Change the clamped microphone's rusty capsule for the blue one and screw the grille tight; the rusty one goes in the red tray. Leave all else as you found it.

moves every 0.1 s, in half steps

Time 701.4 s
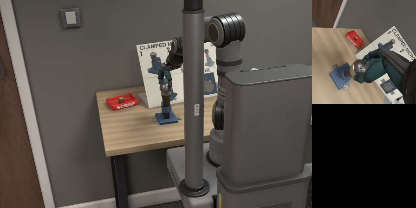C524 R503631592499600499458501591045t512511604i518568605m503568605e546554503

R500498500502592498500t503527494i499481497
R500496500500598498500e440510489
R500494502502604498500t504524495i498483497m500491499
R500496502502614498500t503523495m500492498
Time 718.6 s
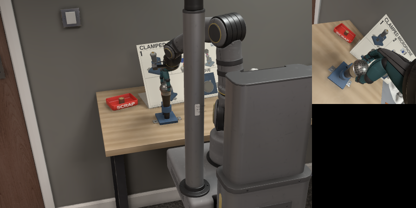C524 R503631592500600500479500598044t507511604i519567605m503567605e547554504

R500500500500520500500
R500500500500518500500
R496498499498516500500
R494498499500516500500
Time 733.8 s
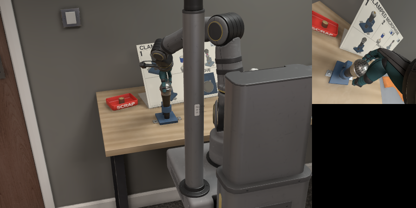C524 R503631592501600498514501599063t511501604i518576605m503577606e547555509

R500498502501406504500t502501500
R501496504501412504500
R501496506500416502500
R501496506502414502500
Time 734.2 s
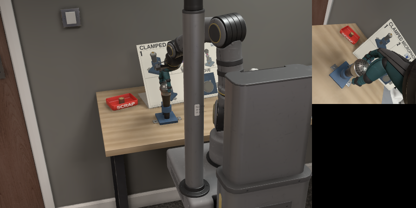C524 R503631592501600499461502592062t513502604i518576605m503577606e547554504

R501498504502406502500
R501498504502404502500
R499498504500428502500
R500498502500462502500
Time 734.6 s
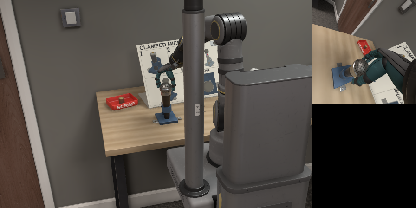C524 R503631592501600500420501560062t513502604i518576605m503577606e549555510

R500500500
hold
R500500500
Rt500503500i500498500m500497500
Rt500508500i500492500m500492500
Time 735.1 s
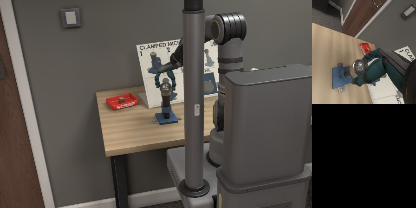C524 R503631592500600500417500555061t513503604i518576605m503576606e549555511

Rt500512500i500488500m500488500
Rt500512500i500488500m500488500
Rt500505500i499497500m500499499
Rt501519497i499490498m500497498
Rt503531492i499482496m500493497
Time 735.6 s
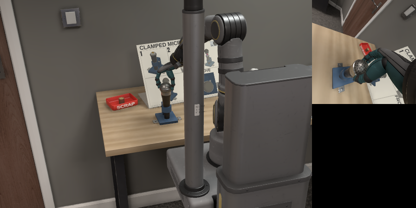C524 R503631592500600500417500555045t512511605i518568605m503568605e549555512

Rt503533491i499479496m500490498
Rt504534490i499476495m501487498
Rm501487497
R500500502500502500500
R500500502500510500500
R500500500500522500500
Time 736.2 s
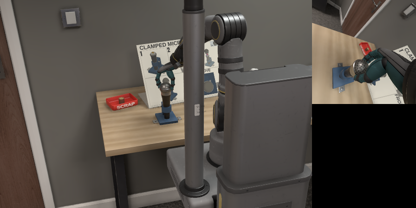C524 R503631592500600500418500558044t511511605i518568605m503567605e549555511

R500500500500530500500
R500500502500530500500
R502498502500522502500
R503498504t510533491i498479495m500488497
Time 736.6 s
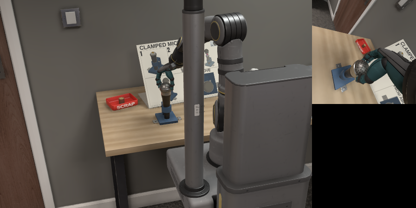C524 R502631592500600500428500569043t506511604i519567605m504568605e549555508

R503498504500506500500
Rt513532492i498480496
Rt514531492i498481496m499489498
hold
R503500504500506500500t514530492i497482496
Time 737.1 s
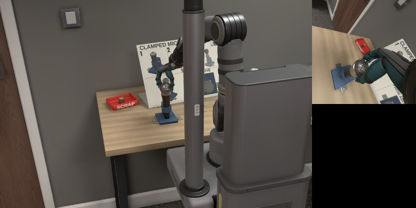C524 R502631592500600500428500569044t507511604i520567605m504567605e549555508

R502500502500520500500
R502500502500536500500t515530492
R504500501500546500500
R504500501500548500500t518530492
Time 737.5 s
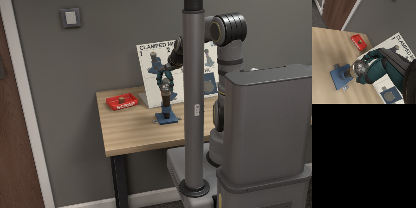C524 R503631592500600500442500581043t505511604i520567605m503566605e548554506

R502498502500544500500t521530492
R497498496500542500500t520529493i497481496m500493498
R495500495500540500500t519527494i497482497m500495499
R493500495500538500500t519525494i497484497m499496499
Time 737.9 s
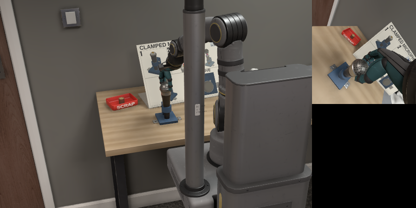C524 R503631592500600500462500593043t509511604i518567605m503566605e548554504

R497500496500538500500
R498500498500538500500t516528493i498482496m500493498
R500500500498540498500t517531492i498480496m500491498
R500498500498540498500t519533490i497478495
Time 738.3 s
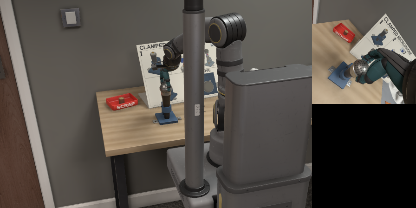C524 R503631592500600500482500598043t507511604i520567605m502567605e547554504

R500498500500534500500t521534490m500489498
R498498498500524500500t520533490m501492498
R494498499500518500500t519532491i499479496m501495499
R492498499500516500500t519530492i499480496
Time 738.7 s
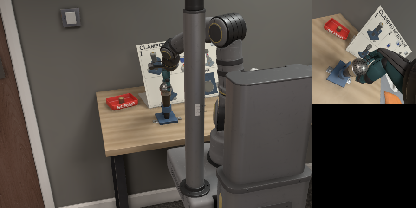C524 R504631592500600500495500600041t507512604i517567605m502564605e547554505

R492498499500516500500t518528493i499481496m500496499
R492498499500516500500t518527493i498482496
R492498499500522500500t518526494i498483497
R492498499500530500500t518525494m500497499
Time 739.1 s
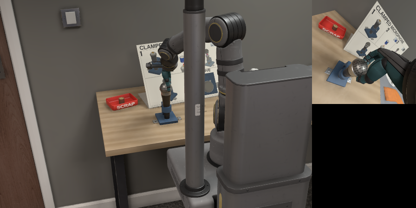C524 R504631592500600500504500600041t505512604i517567605m502564605e547555506

R492498499500536500500
R492498499500540500500t519524495i499484497
R490498500500540500500t510521497i501485498m502495499
R486498502500538500500
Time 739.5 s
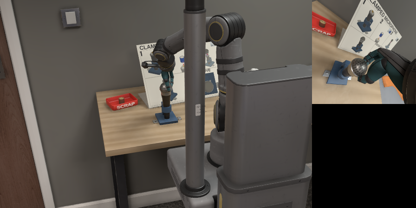C524 R504631592500600500526500596037t501515603i517566605m503562604e547555510

R486498502500536500500t511517498i501487498m501498500
R488498502500536500500t514515498i500489498
R488498502500536500500t517512500i499491499m500498500
R490498502498536500500t519510500i499492499m500499499
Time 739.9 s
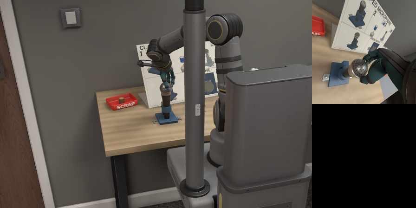C524 R504631592500600501546499589037t498515602i519566605m503563605e546556516

R490498502498538500500t520509500
R492498501498538500500t518513499i498490498m500497499
R494498501500538500500t518521497i498486498m500494499
R492500501500536500500t519526494i498483496m500492498
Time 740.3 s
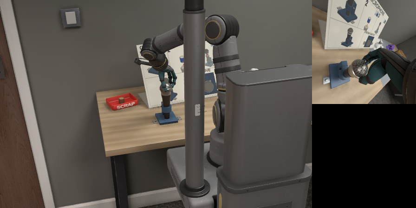C524 R504631592500600500564500577038t498515602i519566605m503564605e545558521

R492500503500536500500t520527494i498482496
R492498503500538500500t522525495
R492498503500538500500t516522497i498484497m500494499
R491498505498538500500t516518498i500486498m500497500
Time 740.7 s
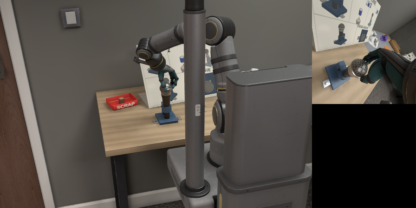C524 R504631591500600501579499562032t496519601i518565605m503562604e543560526

R491498507498538500500t516512500i500489499m500498500e488522540
R491498505498538500500t518507501i499492499m501500500e488522538
R491498507500538502500t518502502i498495499m500501500e487522536
R491498507500534502500t519499503i499497499m500502500
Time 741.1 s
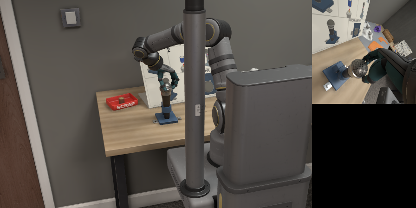C524 R504631591500600501590500543032t493520601i518566605m503564605e541563532

R491498507500524500500t519496503i499498499
R495500507498514498500t516501502i499496500
Rt510513499i499491499m501497499
Rt504526495i499484498m501493499
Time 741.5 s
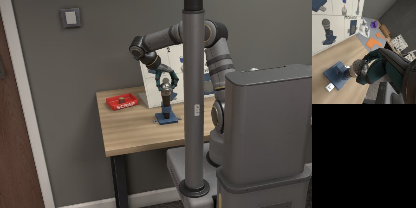C524 R503631592500600501593500536044t504511603i518568605m503567605e540565534

Rt504535490i500478496m501490498
R500500502t504534490m501489497
Rt504535490i499477495m501488497
R502500502t503534490
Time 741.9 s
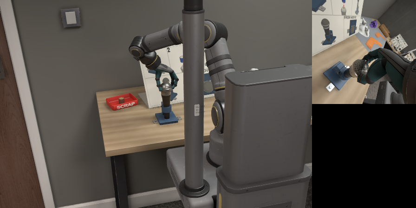C524 R503631592500600501594500535042t502513603i518567605m503567605e540565535

Ri499478495
R502500502500500500500t502534489
hold
hold
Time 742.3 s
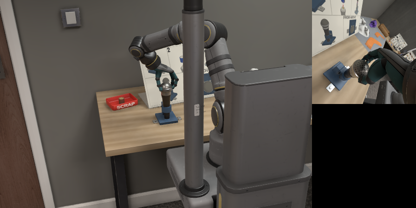C524 R503631592500600501594499534041t500513603i519567605m504567605e540565535

Rt503533490
Rt503531492i498480496
Rt501516497i499490499m500494499
R500498500498496502500t501500500i500501500m499500500
R500498500498492502500t500499500i500501500m500501500
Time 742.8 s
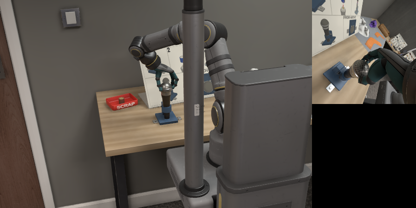C524 R503631592500600501594499534043t499512603i519567605m504567605e540565535

R500498500498486502500t500499500i500502500m500502500
R500498500500462500500t500499500i500502500m501502500
R500498502500428500500t500498500i500503500m500503500
R502500502500400500500t505491501i500508500m500509500
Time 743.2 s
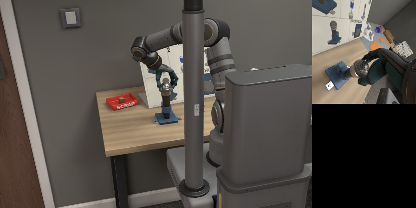C524 R502631592500600500585500553048t500510603i519570605m504570605e542562531

R502498500500386500500t509492501i499507500m500509500
R502498500500384500500t510494501i499503500m500505500
R502500500500382500500t507498501i499500500m500499500
R502500500498388500500t504500501m500498500
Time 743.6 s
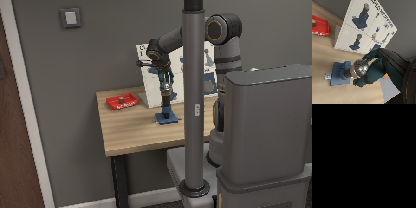C524 R502631592500600499531501595063t510502604i518576606m504577605e547556513

R502498500500398502500t503501500
R502496502500406502500
R503496504501412504500
R503498506500414502500
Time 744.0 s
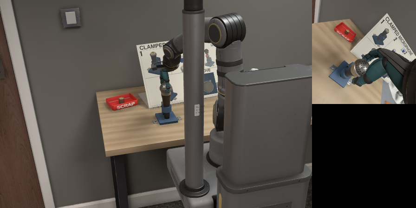C524 R503631591501600499472502596061t512503604i518576606m504576605e547554504

R501498506502414502500
R501498504502406502500
R499498504500404502500
R499498504501428504500
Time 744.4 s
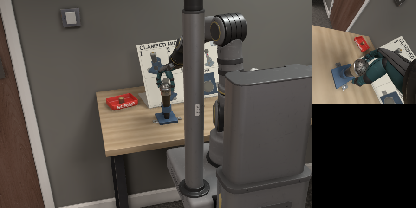C524 R503631592501600499427501568061t512503604i518576606m504576605e549555509

hold
R500498500
hold
hold
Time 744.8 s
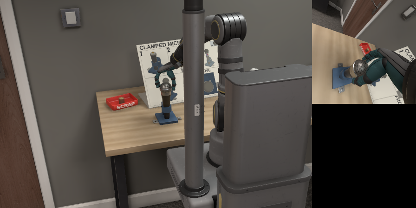C524 R503631592500600500416500555061t512503604i518576606m504576605e549555512

Rt500504500i499498500m500497500
R500500500500500498500t500510500i499493500m500492500
Rt500513500i500489500m500488500
R500500500500502500500i500489500m500489500
R500500502500512500500t500501500i500501500m499500500
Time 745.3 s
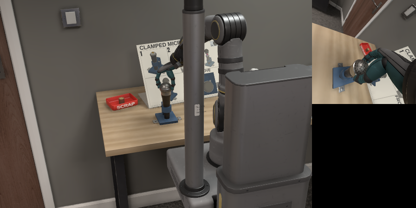C524 R502631592500600500417500555047t512509604i518569606m504568606e549555511

R502500502500522500500t501514499i500494499m500497499
R502500502500528500500t503527495i499486498m500493498
R500500502500530500500t505535490i499479496m500489497
R500500502500522500500m500488497
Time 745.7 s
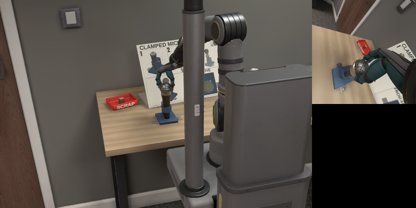C524 R502631592500600499425501566045t510511604i519568605m503568605e549555509

Rt507535490i498477495m500486497
Ri498478495
Rt509535489
hold
R503500504500506500500
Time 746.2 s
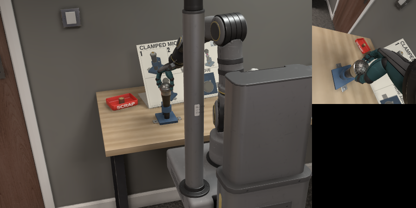C524 R502631592500600500428501570044t509511604i519568605m503568605e549555508

R503500504500520500500
R503500504500534500500t510535490
R503500504500544500500
R505500503500546500500
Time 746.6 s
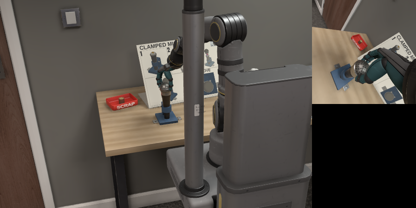C524 R502631592500600499442501581044t507511604i520567605m504568605e548555506

R505498505502544500500t513533491i497481496m500487497
R507498505502540500500t515532492i497482497m499487497
R509498505500532500500t516531492i496484497
R511500506500526500500t517530492
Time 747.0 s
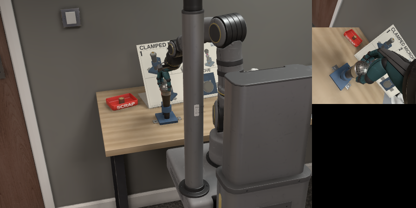C524 R502631592500600500459500591044t507511604i520567605m504568605e548554504

R502500502500496500500t518530492m499487497
Rm500490497
hold
Rm501491498
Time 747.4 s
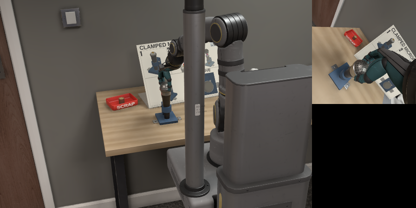C524 R502631592500600500455500589044t511511604i517567605m503567605e548554505

hold
R498500500500500500500t513532491i499482496m501490498
hold
R498500500
hold
Rt511526494i499485497m501492498
R496500499t504510499i499494499m500497499
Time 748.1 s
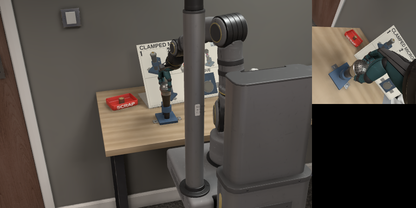C524 R502631592500600500454500589044t511511604i518567605m503567605e548554505

R493500497t500499500i500501500m500501500
R495500497500498500500t500499500i500501500m500501500
R497498496498488500500t501499500i500502500m500502500
R500498498498466500500t501499500i500502500m500502500
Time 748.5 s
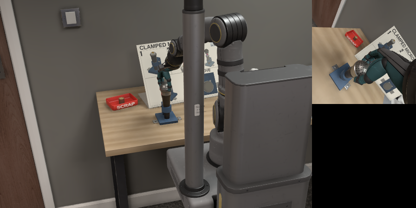C524 R502631592500600500453500588049t510508604i518569605m502569605e548554505

R500498500498444502500t501495500i500505500m500504500
R500500502500430502500t502492500i500509500m501509500
R500500502500428502500t502495500i500506500
R500498502502446502500t501498500i500502500m501503500
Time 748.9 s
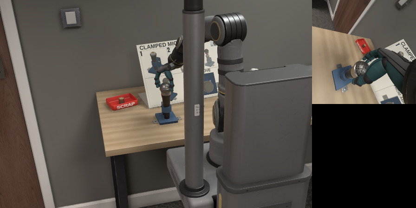C524 R501631591500600499424501565063t512502604i518577605m503578605e549555509

Ri500499500m501499500
R502500502t500501500m500498500
R502500502500498500500i500499500
Rm500499500
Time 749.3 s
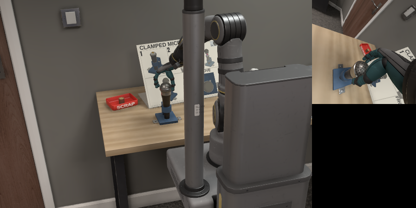C524 R502631592500600500416500555062t512502604i518576605m503577605e549555511

Rt500503500i500497500m500498500
Rt500508500i500492500m500492500
R502500502t500513500i500488500m500488500
Rt500512500i500489500m500488500
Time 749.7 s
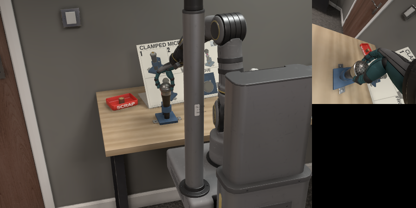C524 R502631592500600500416500555047t513508605i518567605m503568606e549555511

R502500502500502500500t500506500i500498500m500501500
R500500502500510500500t501518498i500492499m500498499
R500500502500520500500t502531493i499484497m500494497
R500500502500528500500t502533492i499481496m500491497
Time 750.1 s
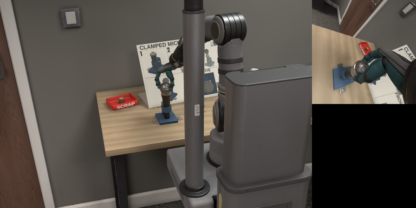C524 R502631591500600500421500561045t512510604i518567605m503568605e549555510

R500498502500532500500t503535490i499477495m500487497
R501498504500524500500t505535490
hold
Rt509535489
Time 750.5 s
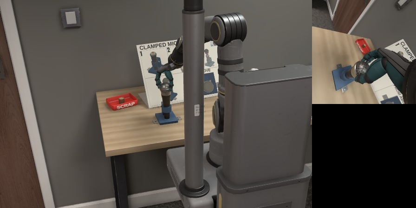C524 R502631591500600500428500569044t508511604i519565605m503568605e549555508

hold
Rt510534490i498480495
R503498506500504500500
R503500504500518500500t510533491
R503500504500534500500t510532492i497481496m500489498
R503500504500544500500t510531492i497482496
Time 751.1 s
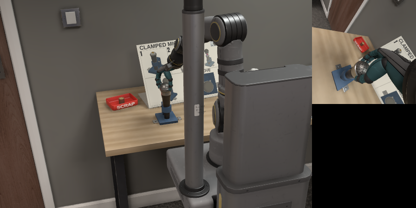C524 R501631591500600499436500577043t509511604i519565605m504568605e548555507

R505500505500546500500
R507498507500546500500t511529493i497484496
R509498507500542500500t513529493
R509498507502536500500t514528494i497486497
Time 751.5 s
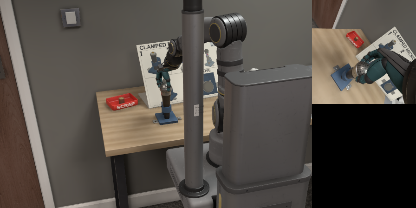C524 R500631591500600499455500589041t511512604i519563605m504569605e548554505

R511500506500526500500t516528494
R513500508500520500500t505523494
R515500508500518500500t496520495i498489498m499490498
R517498506500518500500t492512497i498492498m500492498
